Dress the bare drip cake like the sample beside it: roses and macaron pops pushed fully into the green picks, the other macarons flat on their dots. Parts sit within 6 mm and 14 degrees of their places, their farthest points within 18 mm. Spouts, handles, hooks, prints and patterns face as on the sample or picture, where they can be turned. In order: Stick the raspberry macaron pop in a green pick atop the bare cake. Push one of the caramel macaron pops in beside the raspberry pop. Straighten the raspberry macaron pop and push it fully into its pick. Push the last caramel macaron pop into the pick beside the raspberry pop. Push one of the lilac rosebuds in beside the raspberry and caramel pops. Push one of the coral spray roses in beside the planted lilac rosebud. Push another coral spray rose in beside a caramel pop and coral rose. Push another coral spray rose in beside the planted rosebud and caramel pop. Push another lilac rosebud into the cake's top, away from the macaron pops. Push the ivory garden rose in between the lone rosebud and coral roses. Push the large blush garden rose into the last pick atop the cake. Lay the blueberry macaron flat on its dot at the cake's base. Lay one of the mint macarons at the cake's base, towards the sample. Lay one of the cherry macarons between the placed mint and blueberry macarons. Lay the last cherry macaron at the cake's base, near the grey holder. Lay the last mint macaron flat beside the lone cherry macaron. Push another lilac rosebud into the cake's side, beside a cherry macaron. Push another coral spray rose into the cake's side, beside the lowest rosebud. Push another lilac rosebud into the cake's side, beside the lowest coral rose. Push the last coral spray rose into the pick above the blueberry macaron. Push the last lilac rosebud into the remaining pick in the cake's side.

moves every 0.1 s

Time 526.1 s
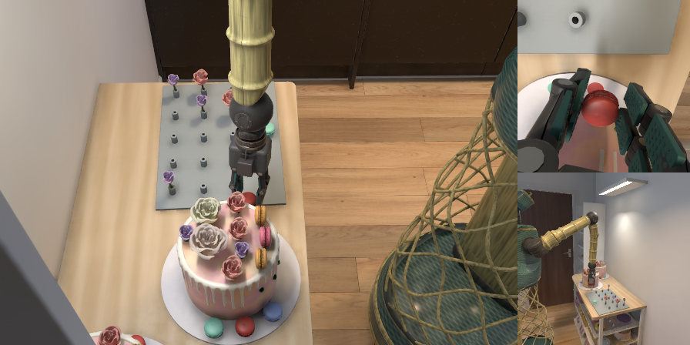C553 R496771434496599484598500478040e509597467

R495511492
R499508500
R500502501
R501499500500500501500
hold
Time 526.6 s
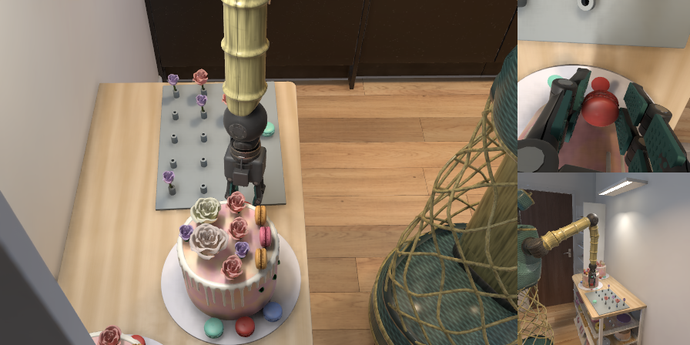C553 R495774432497599483598500481040e508600465

hold
hold
hold
R500500501
hold
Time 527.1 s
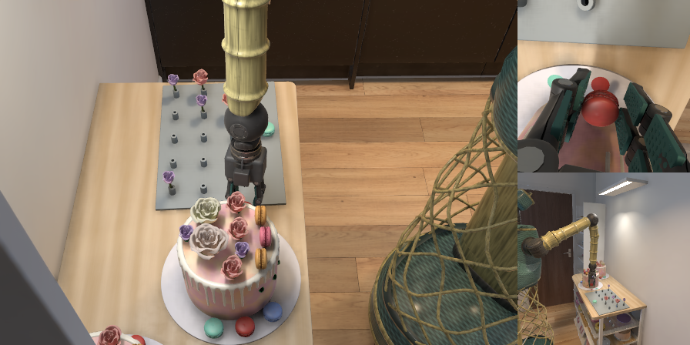C553 R495774432496599483598500481040e508600466

hold
hold
R498510498
R497520496
R497523496
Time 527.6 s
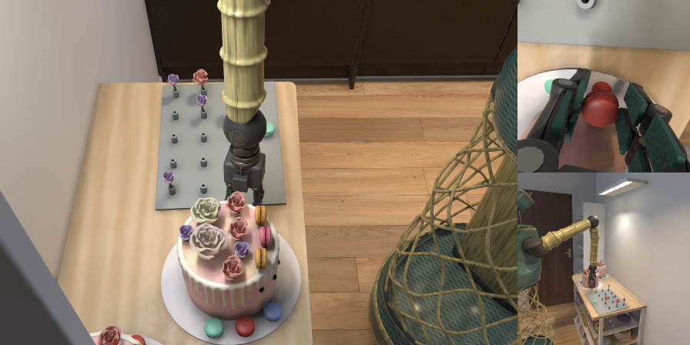C553 R494780431497599484598500481040e506605465

R498521497499500500500
R500515498
R501510500
R501506500
R501504499
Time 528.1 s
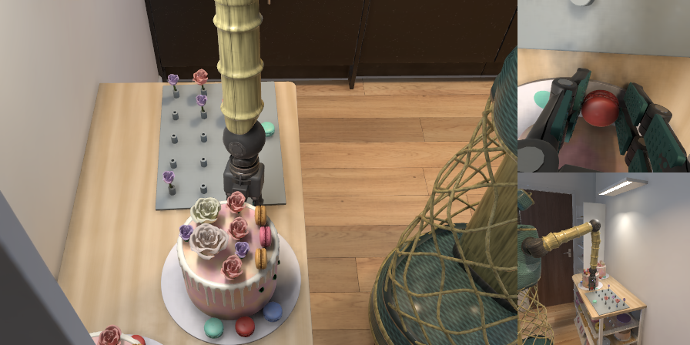C553 R494787431497598483598500481040e502613467

R500501499
hold
hold
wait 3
R500499499
hold
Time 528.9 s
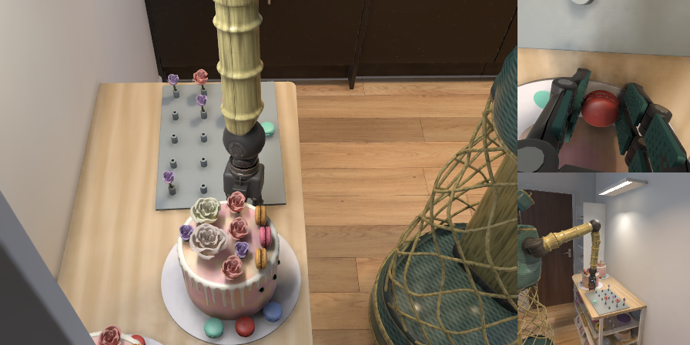C553 R494787430497598483598500481040e502613467

hold
hold
R501500500500500500505
hold
hold
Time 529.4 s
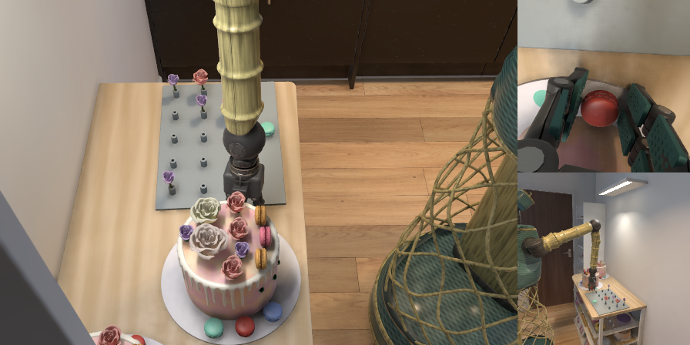C553 R494787430497598483598500481045e502613467

hold
R500496500
R500491501
R501486502
R502482503
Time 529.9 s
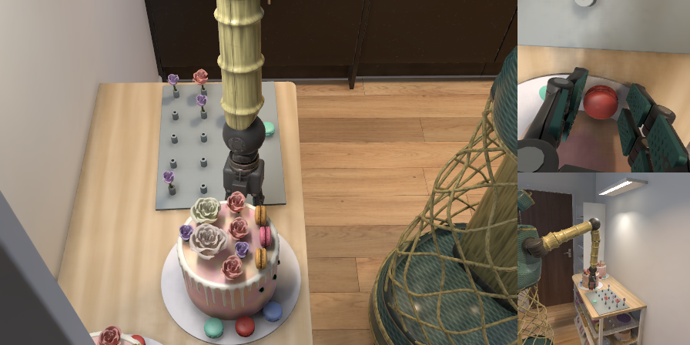C553 R494783431497598483598500481045e503610467

R503481509500499500500
R503483519500497500500
R505486532500494500500
R507488545500491500500
R509489552500490500500
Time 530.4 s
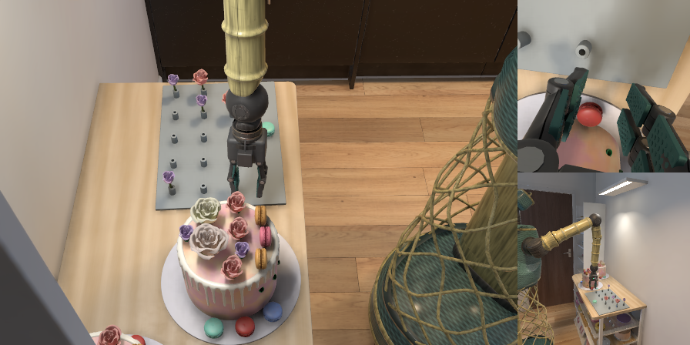C553 R496774448498598482600500491045e506601480

R509489554500490500500
R510490554501489500500
R510490553501489500500
R509490552501490500500
R509490554501490500500
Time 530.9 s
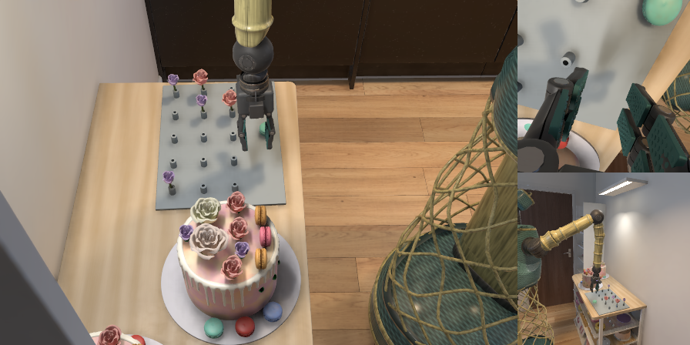C553 R501769477502598483599500511045e510595505

R508491554500489500500
R509492554500489500500e514491535
R508497551501489500504e511495529
R507505544501490500500
R505512530501493500500
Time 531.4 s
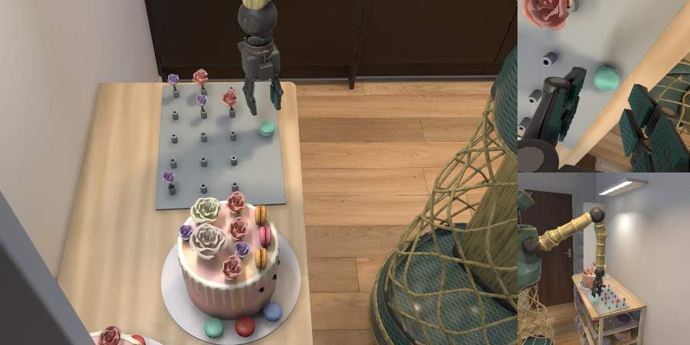C553 R506768504505598483595500530049e517593527

R502515513
R500512501
hold
R501500498
hold
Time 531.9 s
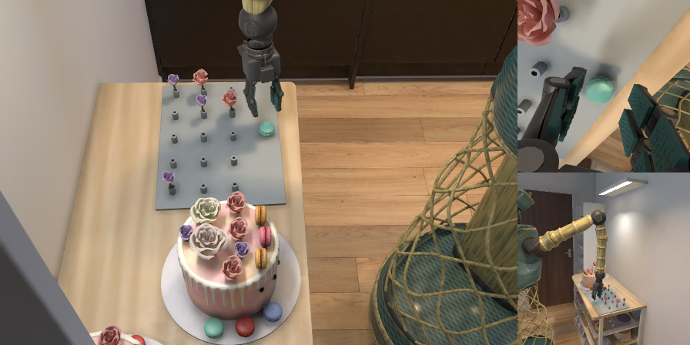C553 R506772505505599484595500531049e515597529

hold
R500507497
R501515495
R502523494
R502529493
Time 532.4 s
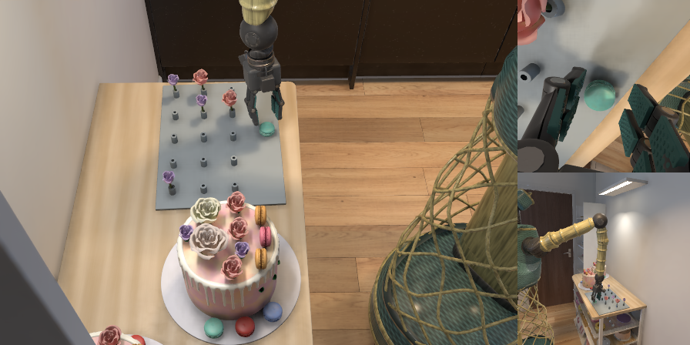C553 R506780503506599484595500532049e512603528

R501525495
R501516497
R501507498
hold
hold
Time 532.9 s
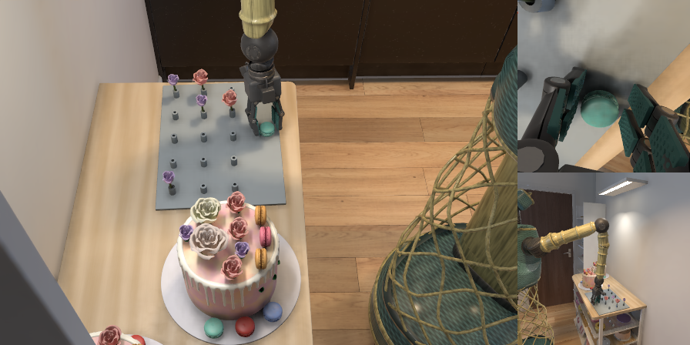C553 R506786502506599484595500531049e508611528

R500499500500500500486
hold
hold
hold
hold
hold
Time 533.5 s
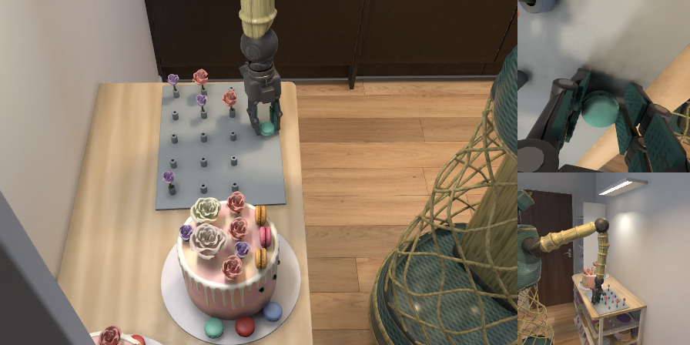C553 R506786502506598484595500532039e509611528

R501492499
R501484498
R500483490
R499486480
R497489466
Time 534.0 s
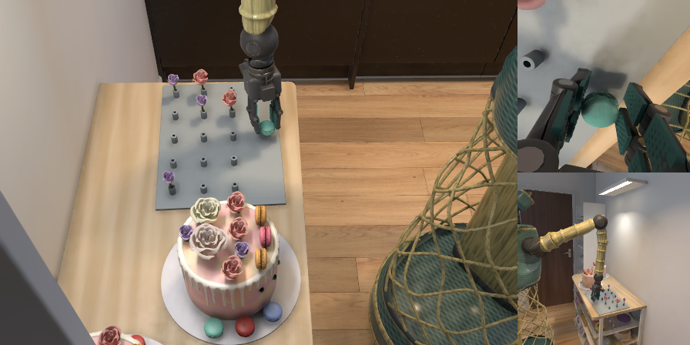C553 R506779496505599484595500531039e510605524

R495491455
R495493449500499500500
R494493448
R491492450
R487492451
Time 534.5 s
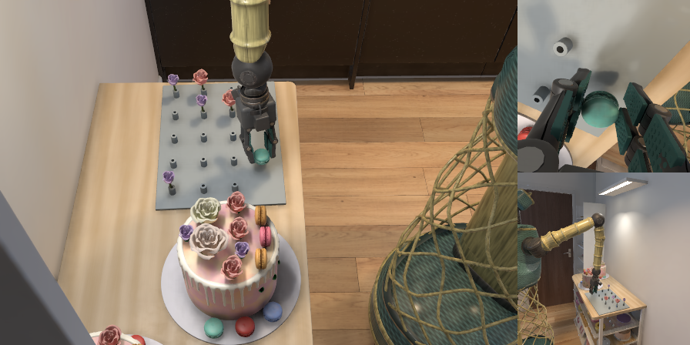C553 R503776471506599484595500532039e506601500

R483493453
R479494454
R474494456e502498455
R471494458e503499456
R468494460e504501461
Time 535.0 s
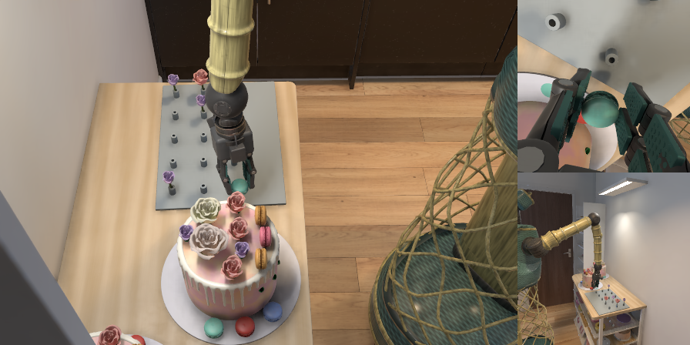C553 R488772444506598484595500532039e507599475

R466495463500499500500e503504465
R467497467
R473499472
R485506484
R494509494
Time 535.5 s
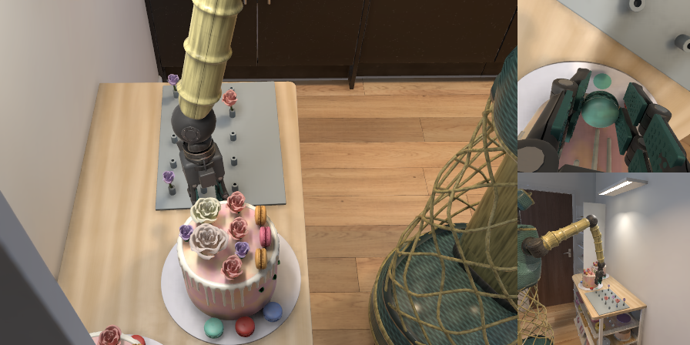C553 R475772430506599484594499533039e508603460

R500508500
hold
hold
hold
R501510499
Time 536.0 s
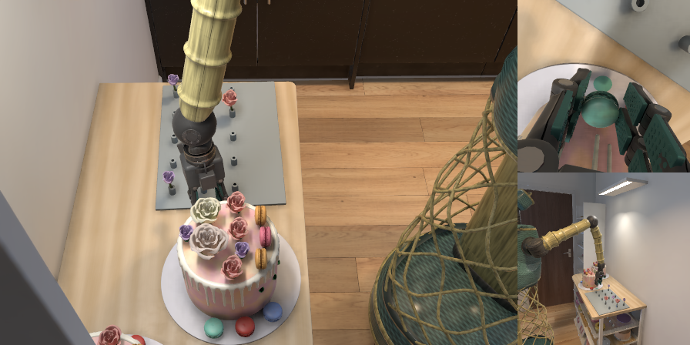C553 R475775430506598484594500533039e507605460

R501520499500501500500
R501524498
R501521498
R501515499500500501500
R501510499
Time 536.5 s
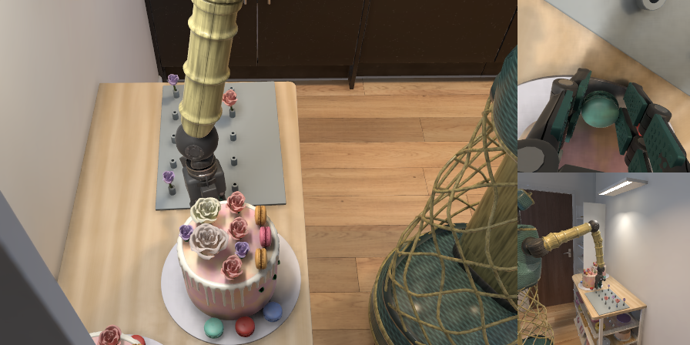C553 R475786429505599484595500532039e503614460

R501506499
R501504499
hold
hold
R500501500501500500510
